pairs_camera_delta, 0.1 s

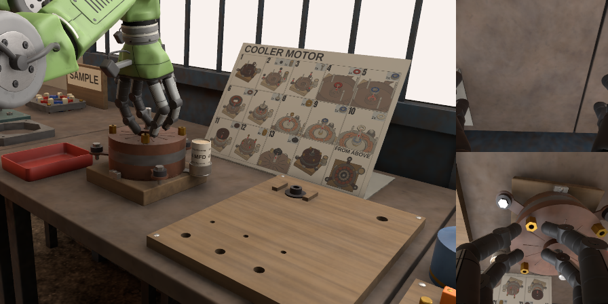R -139 -50 774, 3 90 44, -87 -20 46, 22, tips 18 -19 146, 18 19 147, -18 19 146, -18 -19 147. L -216 -171 1109, -5 95 30, -78 -22 58, 126, tips 19 86 139, 18 -86 139, -18 -86 139, -18 86 139. Base. Camera 307, 6 -95 -30

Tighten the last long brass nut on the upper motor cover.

R: position x=-8 y=+0 z=+2 rotation rx=+1.6 ry=-28.1 rz=-8.8 grip=+1 thumb thumb_x=+0 thumb_y=+0 thumb_z=+0 index index_x=+0 index_y=+0 index_z=+0 middle middle_x=+0 middle_y=+0 middle_z=+0 ring ring_x=+0 ring_y=+0 ring_z=+0 | L: position x=+0 y=+0 z=+0 rotation rx=+0.0 ry=+0.0 rz=+0.1 thumb thumb_x=+0 thumb_y=+1 thumb_z=+0 index index_x=+0 index_y=-1 index_z=+0 middle middle_x=+0 middle_y=+1 middle_z=+0 ring ring_x=+0 ring_y=+0 ring_z=+0 | base forward=+0 left=+0 turn_left=+0.0
